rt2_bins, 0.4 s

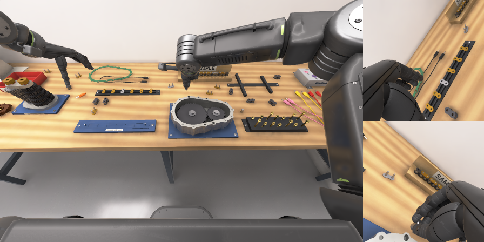R 572 -18 1001, 0 0 -100, 99 -13 0, 0, tips 12 34 104, 20 45 105, 4 48 105, -9 36 47, -18 35 43. L 542 360 1072, 0 0 -100, -92 39 0, 81, tips 13 10 103, 18 -89 104, 3 -90 105, -11 -90 102, -24 -88 86. Base. Head 0 53. Camera 128 2 1350, 60 0 -80, 0 -100 0

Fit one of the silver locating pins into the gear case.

0 127 118 110 128 128 130 255 128 128 128 128 128 128 128 128 128 128 128 128 128 128 128 128 128 128 128 128 128 0 128 128 128 128 128 128 128 128 128 128 128 128 128 128 128 128 128 128 128 128
